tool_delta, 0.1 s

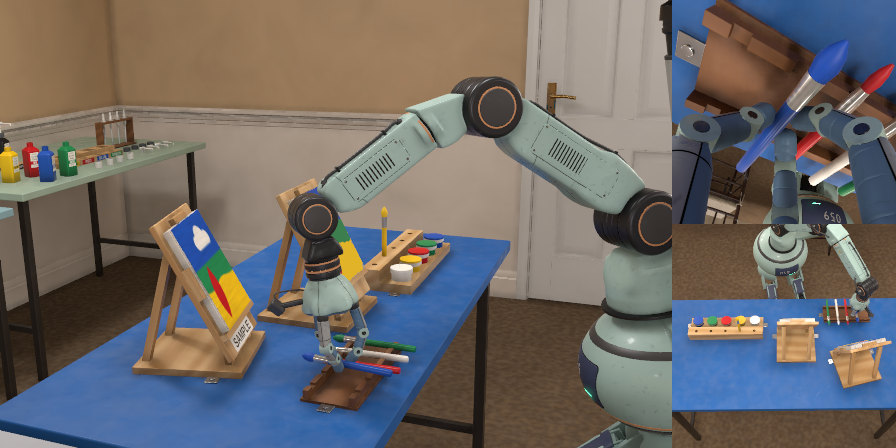R 1 560 1240, 18 98 -6, 37 -1 93, 12, tips 0 -16 147, 10 8 145, -10 8 146. Base. Camera 608, 0 25 97, 100 1 0

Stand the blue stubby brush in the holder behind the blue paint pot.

R492526478500503502489t500506497i498496498m503496498 B500500500
